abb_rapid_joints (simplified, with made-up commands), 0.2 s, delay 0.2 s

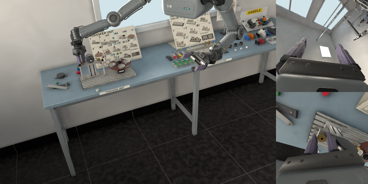R joints 54 24 49 28 72 -62 150, 473 -643 983, 0 0 -100, -100 -5 0, 31. L joints -37 9 6 126 0 17 36, 423 290 1199, 96 -6 28, 18 90 -40, 94. Torso joints 619. Base. Camera 1555 944 1871, -61 -58 -55, -64 76 -9
T_ROB_R: MoveAbsJ [53.5,23.7,48.9,27.6,71.6,-61.8,150.2], v10, fine, tool0;
T_ROB_R: g_MoveTo 31.0;
T_ROB_L: MoveAbsJ [-37.2,8.7,5.9,126.2,-0.2,17.0,35.7], v10, fine, tool0;
T_ROB_L: g_MoveTo 94.0;
Set_torso [618.8];
Set_base [0.0,0.0,0.0];

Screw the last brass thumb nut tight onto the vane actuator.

T_ROB_R: MoveAbsJ [50.7,23.4,44.1,30.0,69.5,-67.6,137.3], v100, fine, tool0;
T_ROB_R: g_MoveTo 40.7;
T_ROB_L: MoveAbsJ [-37.3,8.8,5.9,126.2,-0.2,17.1,35.7], v10, fine, tool0;
Set_base [0.1,-0.1,0.0];
